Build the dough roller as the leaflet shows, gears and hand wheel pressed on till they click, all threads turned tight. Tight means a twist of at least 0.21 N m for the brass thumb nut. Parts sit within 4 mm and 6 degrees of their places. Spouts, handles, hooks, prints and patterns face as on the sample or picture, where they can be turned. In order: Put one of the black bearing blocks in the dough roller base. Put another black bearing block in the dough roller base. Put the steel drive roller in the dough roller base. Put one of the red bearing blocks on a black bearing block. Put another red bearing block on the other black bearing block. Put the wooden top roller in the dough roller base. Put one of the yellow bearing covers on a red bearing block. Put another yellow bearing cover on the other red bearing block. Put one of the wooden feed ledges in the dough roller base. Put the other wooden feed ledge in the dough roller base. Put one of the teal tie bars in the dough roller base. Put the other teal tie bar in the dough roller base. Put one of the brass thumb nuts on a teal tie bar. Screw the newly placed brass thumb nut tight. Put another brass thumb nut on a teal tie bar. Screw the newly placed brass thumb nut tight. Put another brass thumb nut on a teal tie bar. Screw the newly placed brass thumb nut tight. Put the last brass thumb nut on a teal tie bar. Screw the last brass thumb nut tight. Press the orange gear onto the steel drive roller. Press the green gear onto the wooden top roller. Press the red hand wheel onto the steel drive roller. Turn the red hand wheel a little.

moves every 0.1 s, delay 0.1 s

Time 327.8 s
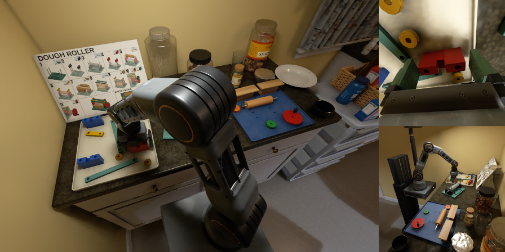C551 R448641339500600500597500523094e502544296

R500500500500500500460
R500499500500500500460
R500500500500500500490
R500500500500500500490
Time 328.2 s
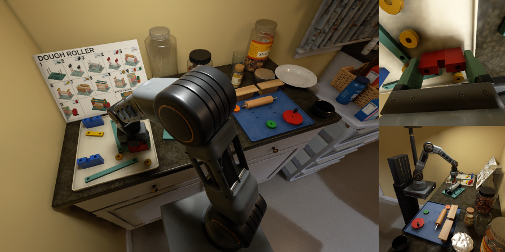C551 R448641339500600500597500523076e502544296

R500500500500500500490
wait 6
R500492501500499500500
R501483502500498500500
R504474504500495500500
R507467507500491500500
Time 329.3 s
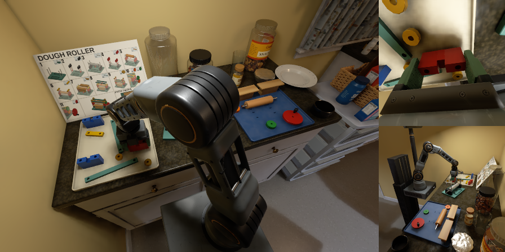C551 R448638339500600500597500525076e504543295

R510460512500487500500
R512457514500484500500
R513460515500482500500
R513466516500481499500
